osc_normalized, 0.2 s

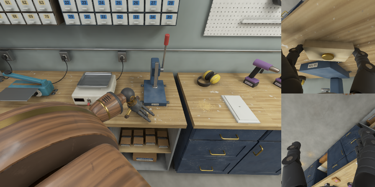R 436 -370 1299, 0 0 -100, 0 100 0, 126, tips 0 -75 145, 23 74 147, 0 74 147, -23 74 147. L 546 537 923, 40 8 -91, -19 98 0, 112, tips 0 66 146, 23 -102 129, 0 -63 147, -23 -102 129. Camera 109 61 1622, 53 55 -64, 72 -69 0

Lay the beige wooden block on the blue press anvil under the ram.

[0.000, 0.000, 0.000, 0.000, 0.000, 0.000, -1.00, 0.000, 0.000, 0.000, 0.000, 0.000, 0.000, 0.000, 0.000, 0.000, 0.000, 0.000, 0.000, 0.000, 0.000, 0.000, 0.000, 0.000, 0.000, -0.62, 0.000, -0.012, 0.002, 0.000, 0.000, 0.000, 0.000, 0.007, 0.000, 0.000, 0.000, 0.000]
